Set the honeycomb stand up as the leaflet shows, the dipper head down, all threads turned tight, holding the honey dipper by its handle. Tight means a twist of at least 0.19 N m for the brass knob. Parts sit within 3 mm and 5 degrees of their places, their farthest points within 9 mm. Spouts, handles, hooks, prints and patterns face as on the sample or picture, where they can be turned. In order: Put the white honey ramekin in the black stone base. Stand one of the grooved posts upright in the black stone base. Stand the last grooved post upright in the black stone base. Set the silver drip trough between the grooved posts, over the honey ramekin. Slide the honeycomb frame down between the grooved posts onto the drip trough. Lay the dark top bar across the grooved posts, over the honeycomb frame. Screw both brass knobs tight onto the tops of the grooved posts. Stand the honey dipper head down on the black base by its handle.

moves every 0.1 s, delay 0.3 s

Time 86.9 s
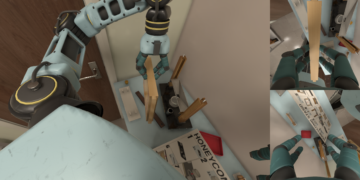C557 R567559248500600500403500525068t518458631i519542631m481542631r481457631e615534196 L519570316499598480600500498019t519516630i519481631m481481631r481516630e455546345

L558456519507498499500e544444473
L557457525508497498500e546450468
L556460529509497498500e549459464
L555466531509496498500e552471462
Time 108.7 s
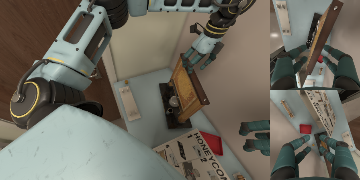C557 R576576264500600504402499520019t518481630i519517630m481517630r481483630e616542201 L560581334501600498592500539042t519529631i519471631m481471631r481529631e484529336

R514537527507492499500 L479500505499474500500
R512537528506493499500 L479502505499475499500
R510537529505494499500 L478504504499475499500
R509537529504495499500e499513514 L478505504499475499500
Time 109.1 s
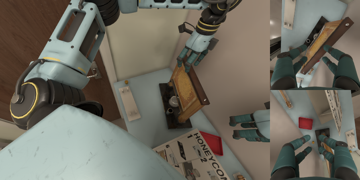C557 R581588273501600510401500512021t518481631i519518630m481518630r481482630e617548201 L555580336502600498577500564042t519529631i519471631m481471631r481529631e477528338

R508536530503496499500 L478506503499475499500
R507536531503497499500 L478507503499475499500
R507536531 L477509502499475500500
R506535532502498499500 L478510501499475499500
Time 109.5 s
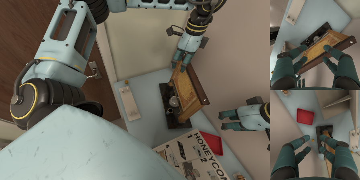C557 R585601283500599514400500505023t518480631i519520631m481519631r481480631e617554206 L548582338505600498554499584042t519529631i519471631m481471631r481529631e468528340

R506535532 L477511501499474499500
R505535532501499500500 L477513501499474499500
R505535533 L477514500499475499500
R505535533 L476516500500475499500e478503500
